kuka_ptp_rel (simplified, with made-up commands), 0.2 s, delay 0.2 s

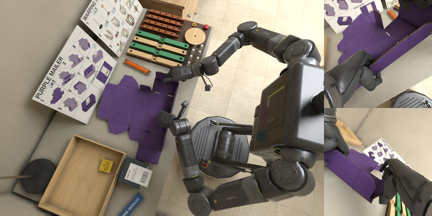R joints 41 46 -61 122 6 -51 51, 486 -96 134, 47 15 -87, 77 42 49, 36, tips -8 9 110, 16 78 107, 6 43 74, -10 42 66, -21 39 59. L joints 42 33 -59 107 39 -70 62, 441 47 42, -19 -31 -93, -98 12 16, 0, tips 16 -34 107, 20 -48 104, 6 -45 63, -11 -43 56, -22 -41 51. Torso joints 323. Base. Camera 400 316 999, 9 -30 -95, -95 -30 0

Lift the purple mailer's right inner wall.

R: PTP_REL {A1 -1.38, A2 0.37, A3 -0.74, A4 -1.95, A5 -1.86, A6 2.17, A7 -1.28}
R: GRIP(14.0)
R: SET_thumb({thumb_x 1.4, thumb_y 0.9, thumb_z -0.6})
R: SET_ring({ring_x -0.8, ring_y -1.4, ring_z 0.2})
L: PTP_REL {A1 0.12, A2 1.37, A3 0.87, A4 0.91, A5 0.30, A6 -0.05, A7 0.01}
SET_base({forward -0.2, left 0.2, turn_left -0.08})
